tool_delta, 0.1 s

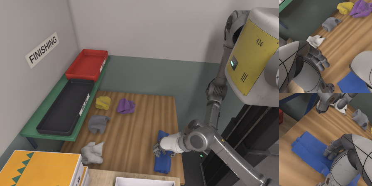R 220 836 450, 14 99 -2, -98 14 14, 70, tips 12 8 134, 25 94 135, 6 94 135, -11 94 131. L 155 724 386, 0 100 0, 94 0 -33, 40, tips 14 -22 134, 25 -79 136, 6 -78 135, -11 -80 131. Base. Camera 885, 3 66 75, 100 -4 0

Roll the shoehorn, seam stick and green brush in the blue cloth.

R499501509500500500499t500500500i500500500m500500500r500500500 L500500500500500500499t500500500i500500500m500500500r500500500
